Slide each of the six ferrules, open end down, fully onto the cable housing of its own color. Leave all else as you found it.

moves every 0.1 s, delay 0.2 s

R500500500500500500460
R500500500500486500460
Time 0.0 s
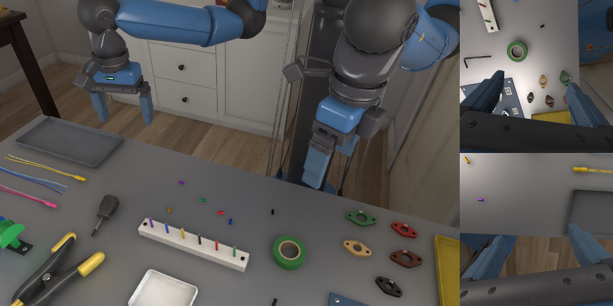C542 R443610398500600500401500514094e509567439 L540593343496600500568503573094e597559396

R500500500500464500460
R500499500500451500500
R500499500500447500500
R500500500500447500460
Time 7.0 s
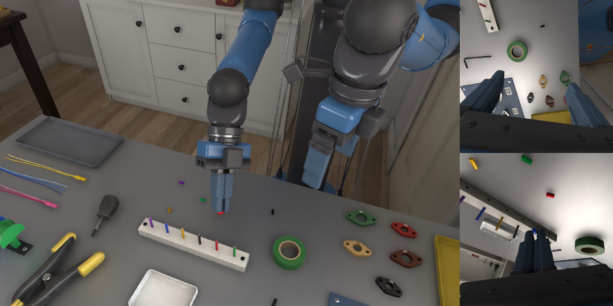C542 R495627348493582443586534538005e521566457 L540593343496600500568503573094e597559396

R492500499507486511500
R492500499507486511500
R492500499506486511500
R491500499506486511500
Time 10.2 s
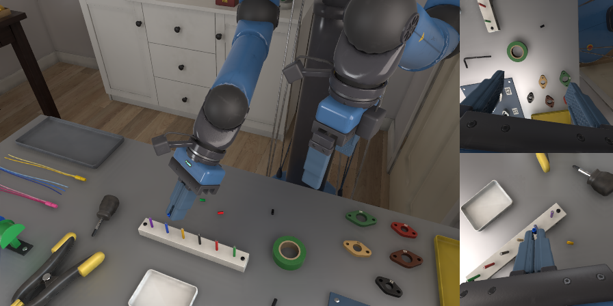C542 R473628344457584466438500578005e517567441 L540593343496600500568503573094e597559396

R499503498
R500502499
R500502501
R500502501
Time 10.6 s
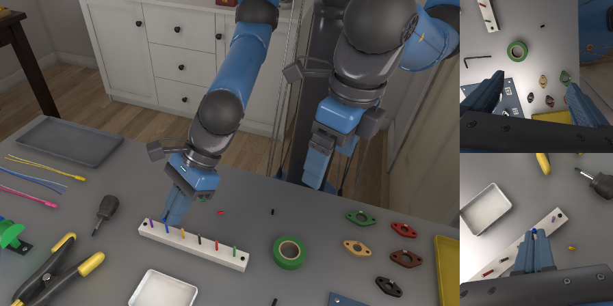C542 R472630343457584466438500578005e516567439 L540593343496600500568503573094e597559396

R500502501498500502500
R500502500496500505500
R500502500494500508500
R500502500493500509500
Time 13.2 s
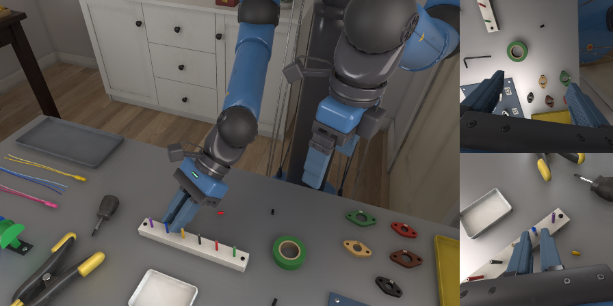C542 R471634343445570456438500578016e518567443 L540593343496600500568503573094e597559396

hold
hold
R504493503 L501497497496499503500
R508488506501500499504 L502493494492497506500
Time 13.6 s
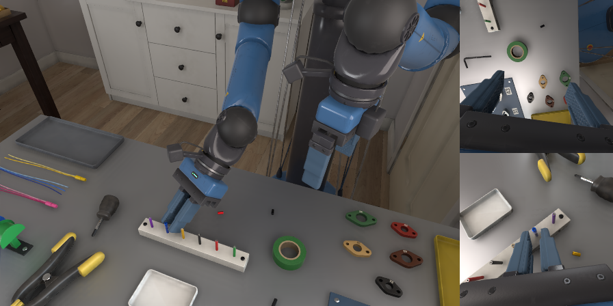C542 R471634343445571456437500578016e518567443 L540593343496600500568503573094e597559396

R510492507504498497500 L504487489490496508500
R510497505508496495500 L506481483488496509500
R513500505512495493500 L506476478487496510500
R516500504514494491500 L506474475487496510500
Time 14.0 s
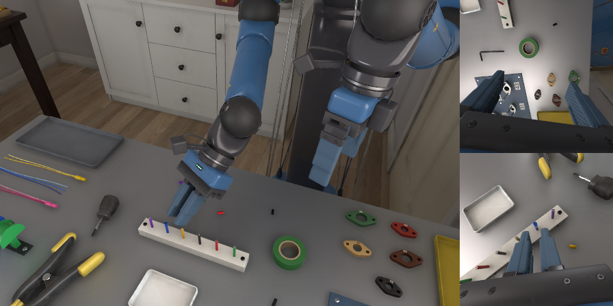C542 R474631345447573457436499577016e518567446 L541590340489599490565515575094e600561399

R518500504515493490500 L507472472487496510500
R520500505515493490500 L508471472487496510500
R523500506515493490500 L508470472487496510500
R525499507515493490500 L508470472487495510500
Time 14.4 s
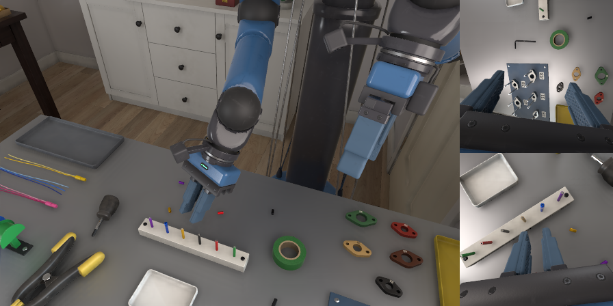C542 R481631347460586469429493570020e518567443 L544579329475592469556539573094e605563400

R525500507515493490500 L508471472487495510500
R526500507516494490500 L508472473486496510500
R527500507516494490500 L507475476486496510500
R528500507515493490500 L505478479487496510500
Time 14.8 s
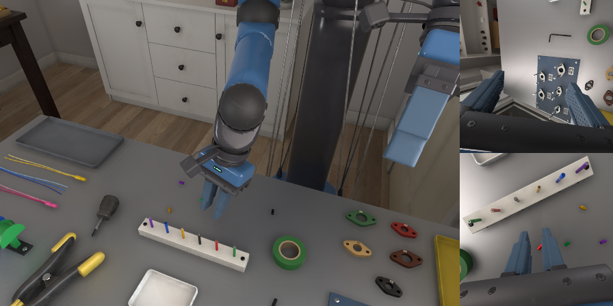C542 R493631350479597489420489558020e517567437 L548564315463577448541564565094e607563400

R528500507515493491500 L504483485489496509500
R527500507515493491500 L503488490491497507500
R526500507515494490500 L502494495495498504500
R525500507515494490500
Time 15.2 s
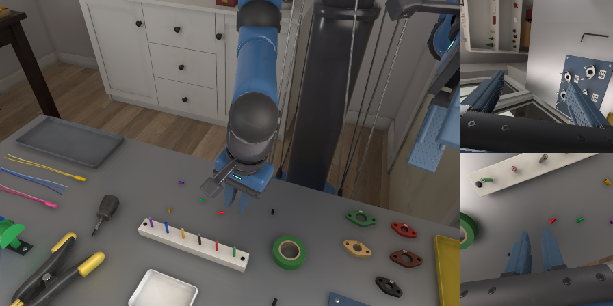C542 R504631353491599508413488548020e516566428 L550556307458562434529578555094e611564402

R523500506515493490500
R522500506515493490500
R520501505515494490500
R517503504515494491500
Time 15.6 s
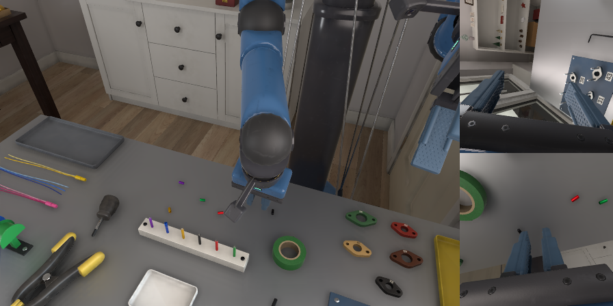C542 R515631356503595530407492536020e517563417 L551554306457558431525582552094e611564403

R513506503513494492500
R509507503510496493500
R505505502505498496500
hold
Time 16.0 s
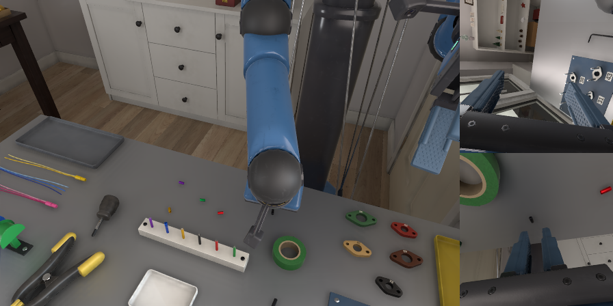C542 R523633358513584553403499525020e517557404 L550554306457558431525582552094e611564403

hold
hold
hold
R500505501500501500497
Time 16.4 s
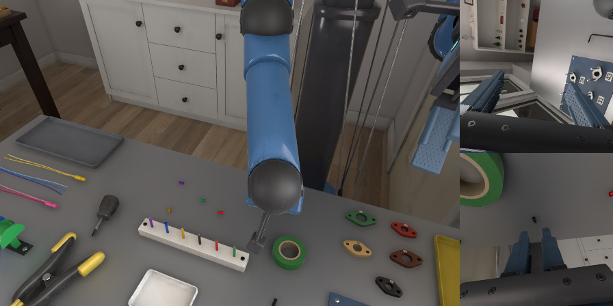C542 R524634358514582556403500524020e517555400 L550554306457558431525582552094e611564403

R501510502500503500496
R501512502500504500500
R500511502500504500500
R500507501
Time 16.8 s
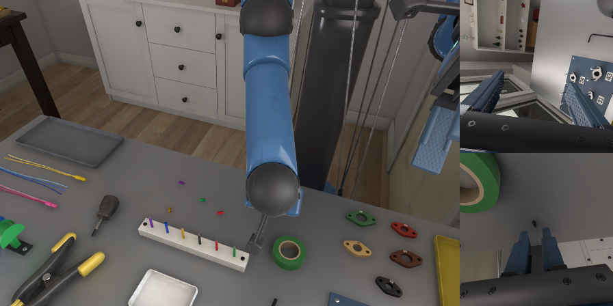C542 R524637359516582555404500527020e517555399 L550554306457558431525581552094e611564403

R500504500
R500502500500500500497
hold
hold
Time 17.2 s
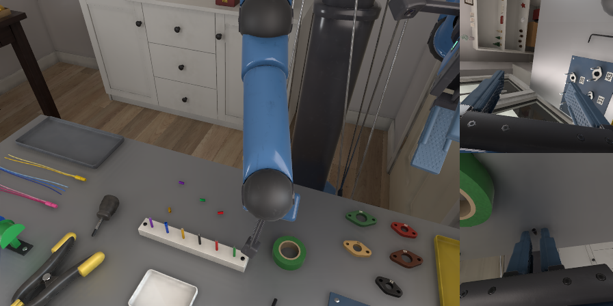C542 R524640359517582555404500530014e516554398 L550554306457558431525582552094e611564403

R500500500499500500497
hold
R500500500500500500497
hold
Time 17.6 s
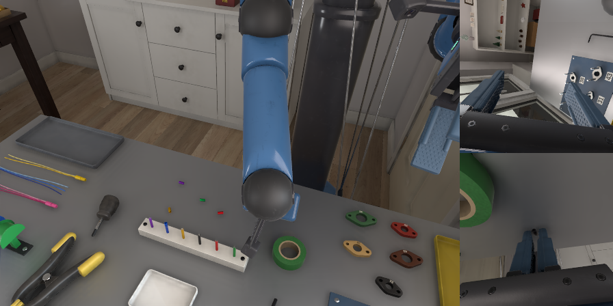C542 R524640359517582555404500530010e516554398 L550554306457558431525582552094e611564403

R501500500500500500497
hold
hold
R500500501500500500508
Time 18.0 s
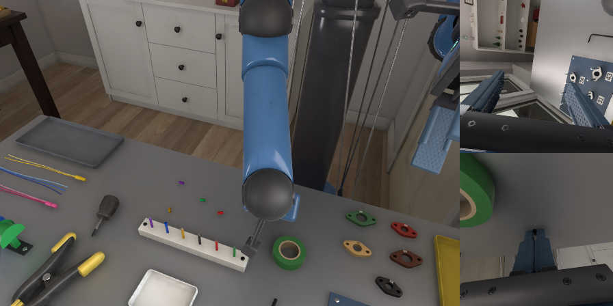C542 R524640359517582555405500530005e516554398 L550554306457558431525582552094e611564403

hold
hold
hold
hold
hold
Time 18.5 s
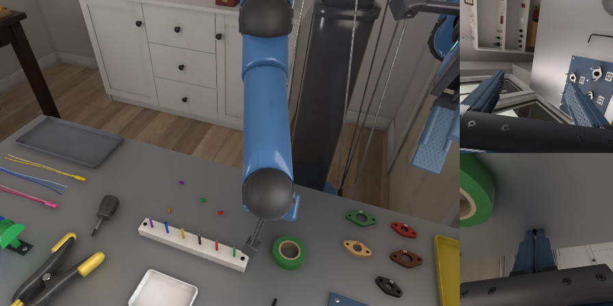C542 R524640359517582555405500530006e516554398 L550554306457558431525582552094e611564403

R498490499496501502490
R496479497492502505500
R494476497489503507500
R491479496487504508500
R488484494485505508500
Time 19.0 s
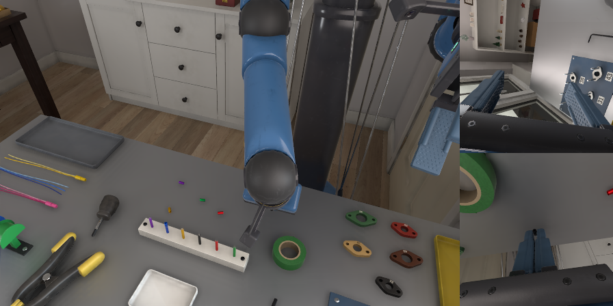C542 R523634358514587547405498532006e517558405 L550554306457558431525581552094e611564403

R485489492485505508500
R484494491485504509500
R483497491485504509500
R483499490485505509500
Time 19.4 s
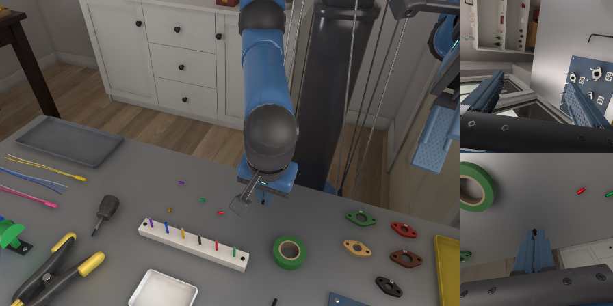C542 R518628355505597525408495539005e517563419 L550554306457558431525582552094e611564403

R482500489485505509500
R481500490485504508500
R481499490485504508500
R481499489485505509500
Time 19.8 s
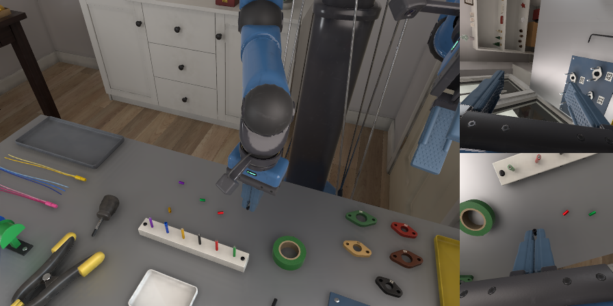C542 R510628351493600503412492547005e517566428 L550554306457558431525582552094e611564403

R481500489485505509500
R482500490485504509500
R483500490485504509500
R484500491485504509500
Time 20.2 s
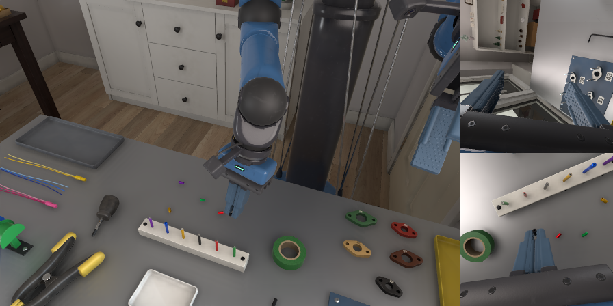C542 R501627346480596481417493555005e517567436 L550554306457558431525581552094e611564403

R485500492485504509500
R486500492484505509500
R488500493485505508500
R491500495487503507500
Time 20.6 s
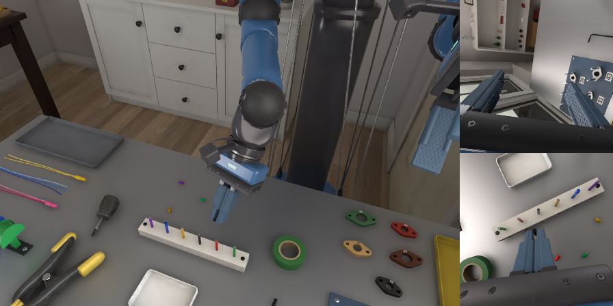C542 R494627342465586462421496562005e518567443 L550554306457558431525582552094e611564403

R494499496489502506500
R497500499494502503500
R499500500498501501500
hold
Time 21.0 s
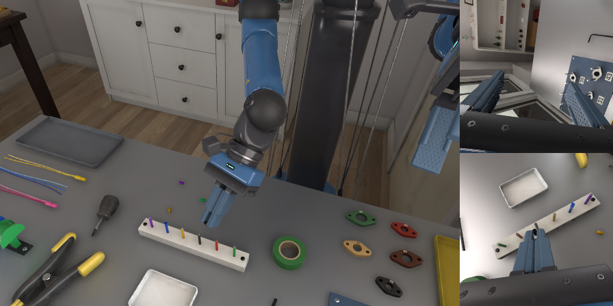C542 R490627340456574449425500566005e518567447 L550554306457558431525581552094e611564403

hold
R496501496
R491502492
R492503492
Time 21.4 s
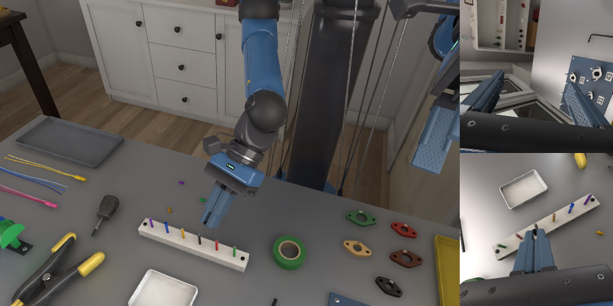C542 R490628339455573449425500566005e518567448 L550554306457558431525582552094e611564403

R496504495
R498504498
R499503500
R500502500
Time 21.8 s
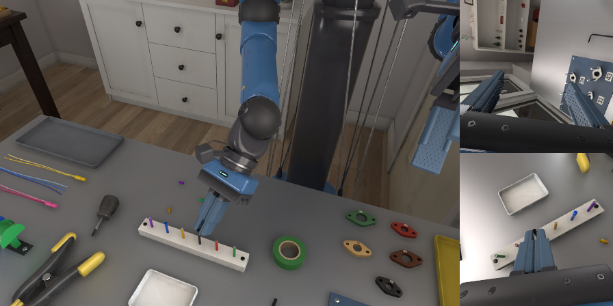C542 R487629336455573449425500566005e518567444 L550554306457558431525581552094e611564403

R500502501500500501500
R500502501498500502500
R500503501496500504500
R500503501494501506500
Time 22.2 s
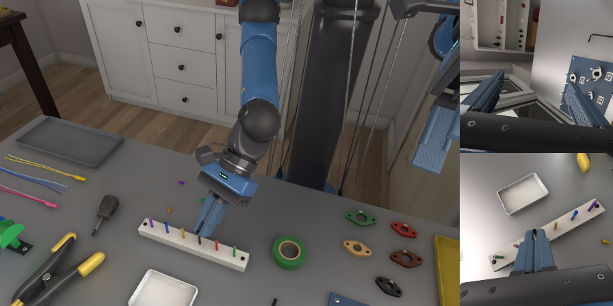C542 R487630336454572448425500566005e518567444 L550554306457558431525582552094e611564403

R500502501492500507500
R500502501493500506500
R500502501495500505500
R500502501497500503500
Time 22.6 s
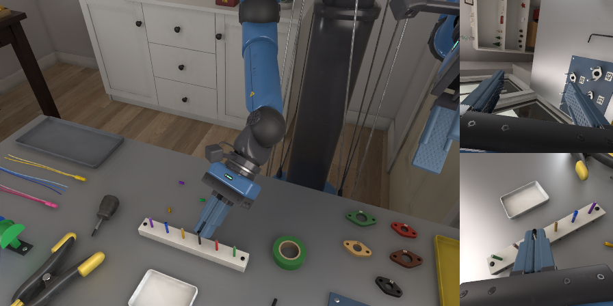C542 R487631336448563442425500566005e518567446 L551554306457558431525582552094e611564403

hold
R500501501
hold
hold
R500502501500500499505
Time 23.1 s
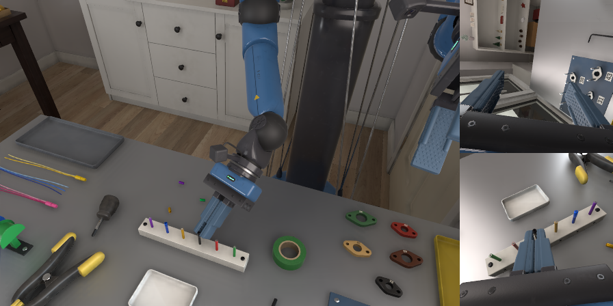C542 R487631336446557438425500566005e518567446 L550554306457558431525582552094e611564403

R500504501
R500505501501500500500
R500506501
R500505501
R500503501
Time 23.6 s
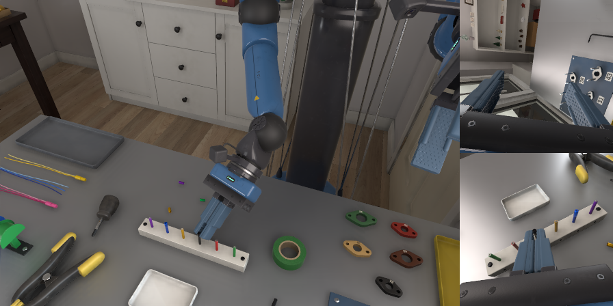C542 R487632336446557438425500566005e518567446 L551554306457558431525582552094e611564403

R500503501
hold
hold
hold
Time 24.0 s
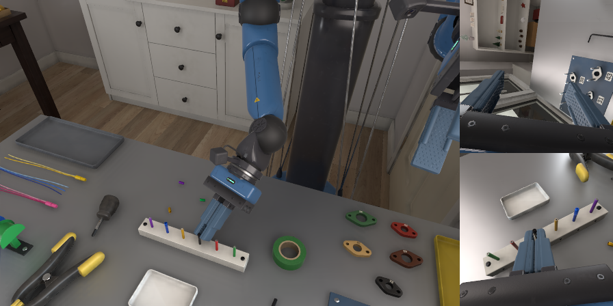C542 R487633336446556438425500566005e518567445 L551554306457558431525582552094e611564403

R500503501501500499511
hold
hold
hold
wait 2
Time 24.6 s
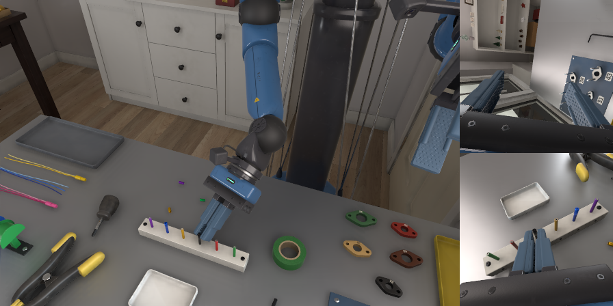C542 R487634337446557438425500566014e518567445 L551554306457558431525582552094e611564403

R502496502
R505491506
R507491508501501498504
R506496507503503494500
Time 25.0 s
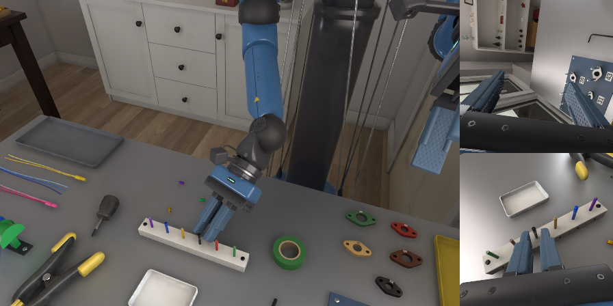C542 R488633337446557439425500566016e518567446 L550554306457558431525581552094e611564403

R504499505505504489500
R503500505506505486500
R503500505507505485500
R503500505508505485500
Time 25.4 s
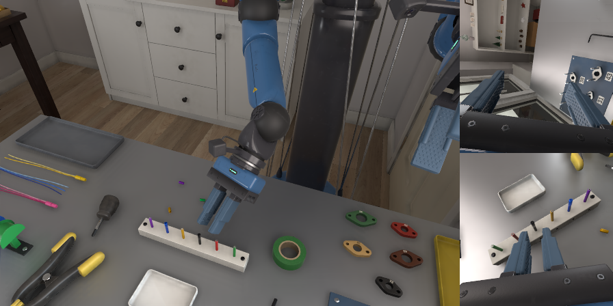C542 R490631340451567444428505570020e518567449 L550554306457558431525582552094e611564403

R502499505508506484500
R502499506508506484500
R503500506508506484500
R503500506507506485500
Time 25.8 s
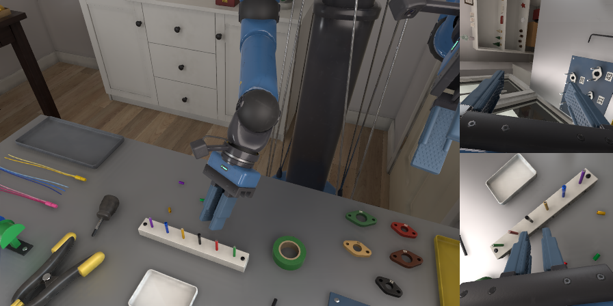C542 R491631342465583457437513577020e518567447 L550554306457558431525582552094e611564403

R502500506507505485500
R503500508508505484500
R503500507508506484500
R503500507508506485500
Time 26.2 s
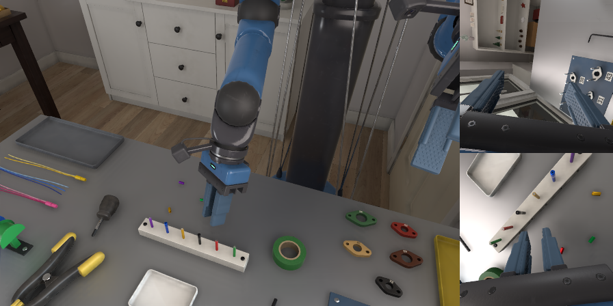C542 R492631345483594469447518583020e517567442 L550554306457558431525582552094e611564403

R503500507507505485500
R503500508507505485500
R503499508508506484500
R503500508508506484500
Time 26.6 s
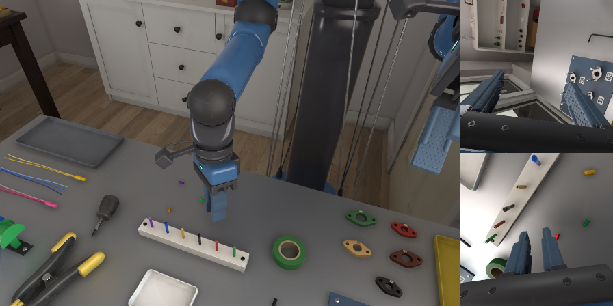C542 R494631349504598481459519589020e515567437 L550554306457558431525582552094e611564403

R503500507508506485500
R503500507508505485500
R502500506507505484500
R502500506507506484500
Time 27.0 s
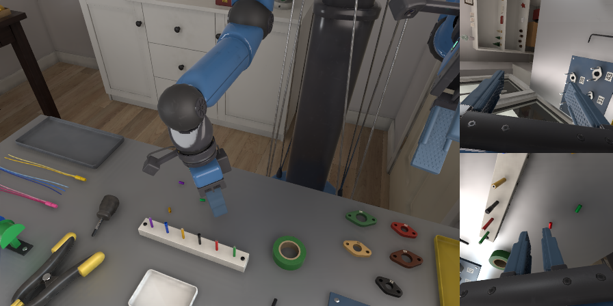C542 R495631352523597490471517594020e512566431 L550554306457558431525582552094e611564403

R503499507508506485500
R503499506508505485500
R502500505507505485500
R501502505507506484500
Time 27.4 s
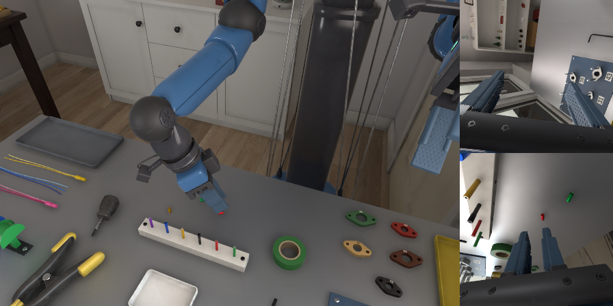C542 R496631354546589498482511598020e507564425 L550554306457558431525581552094e611564403

R501504504507505485500
R501505503506504488500
R501505502504503492500
hold
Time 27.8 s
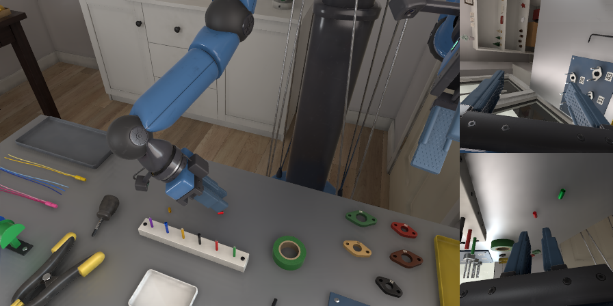C542 R497632356567574503493503600020e500561418 L550554306457558431525582552094e611564403

hold
hold
hold
R501505500500499500497
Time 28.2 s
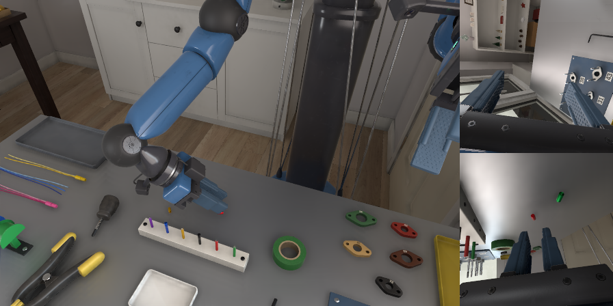C542 R497633357571571503495500600020e497560415 L550554306457558431525581552094e611564403

R503510500500499500496
R502512500500499500500
R501512501500499501500
R501508500500499501497
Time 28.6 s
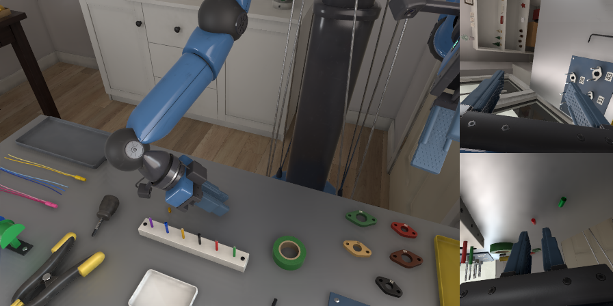C542 R498636357571570504494500600019e497559414 L550554306457558431525581552094e611564403

R501504500
R500502500
hold
hold
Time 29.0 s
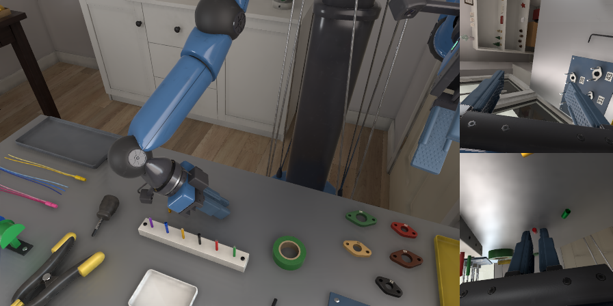C542 R498639357570571505493500600013e496558412 L550554306457558431525582552094e611564403

R500500500500500500497
hold
R500500500500500500497
hold
R500500500500500500497
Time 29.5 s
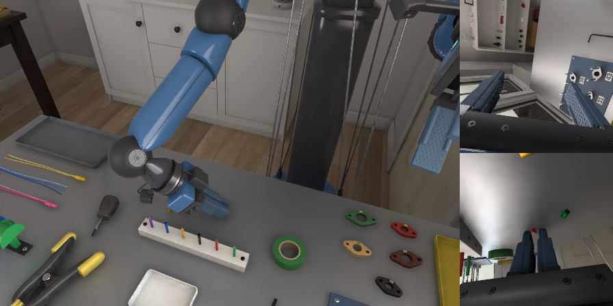C542 R498639357570571505493500600010e496558411 L550554306457558431525582552094e611564403

hold
hold
R500500500500500500508
hold
hold
